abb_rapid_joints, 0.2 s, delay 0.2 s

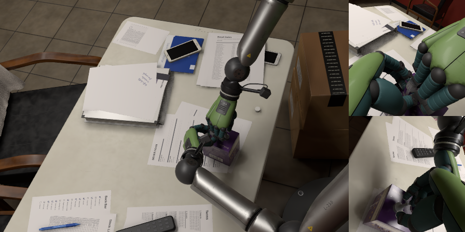R joints 102 -11 -140 79 -13 12 123, 477 175 875, -1 0 -100, 10 100 0, 11, tips 15 29 124, 16 66 125, 6 43 73, -10 40 65, -22 39 60. L joints 22 40 -26 82 101 -62 -9, 519 191 863, -34 -70 -63, -90 43 1, 13, tips 20 -30 124, 24 -58 125, 6 -58 124, -10 -43 56, -22 -42 51. Camera 171 766 1998, 36 -43 -83, -87 -47 -14
T_ROB_R: MoveAbsJ [102.3,-10.6,-139.8,78.6,-12.9,12.2,123.2], vmax, fine, tool0;
T_ROB_R: g_MoveTo 10.9;
T_ROB_R: Set_thumb [15.3,28.6,123.7];
T_ROB_R: Set_index [15.7,65.5,124.7];
T_ROB_R: Set_middle [6.2,43.4,73.3];
T_ROB_R: Set_ring [-9.9,40.0,65.3];
T_ROB_R: Set_little [-21.5,38.5,59.5];
T_ROB_L: MoveAbsJ [22.4,40.2,-25.7,81.5,100.6,-62.1,-9.0], vmax, fine, tool0;
T_ROB_L: g_MoveTo 13.5;
T_ROB_L: Set_thumb [19.8,-29.9,124.1];
T_ROB_L: Set_index [24.3,-58.4,124.7];
T_ROB_L: Set_middle [6.1,-58.4,124.1];
T_ROB_L: Set_ring [-10.4,-42.7,55.9];
T_ROB_L: Set_little [-21.9,-41.7,50.6];

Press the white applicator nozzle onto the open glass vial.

T_ROB_R: MoveAbsJ [101.6,-10.6,-139.7,78.1,-13.9,12.1,123.6], vmax, fine, tool0;
T_ROB_R: g_MoveTo 9.9;
T_ROB_R: Set_thumb [15.2,28.5,124.0];
T_ROB_R: Set_index [15.2,65.8,125.2];
T_ROB_R: Set_middle [6.3,43.3,74.6];
T_ROB_R: Set_ring [-9.9,40.2,66.6];
T_ROB_R: Set_little [-20.7,39.0,59.7];
T_ROB_L: MoveAbsJ [22.2,39.9,-26.1,80.8,100.2,-62.1,-9.3], vmax, fine, tool0;
T_ROB_L: g_MoveTo 0.0;
T_ROB_L: Set_thumb [18.5,-57.4,113.6];
T_ROB_L: Set_index [21.4,-45.5,119.7];
T_ROB_L: Set_middle [4.9,-46.0,118.7];
T_ROB_L: Set_ring [-10.7,-43.0,55.6];
T_ROB_L: Set_little [-21.2,-40.9,51.0];
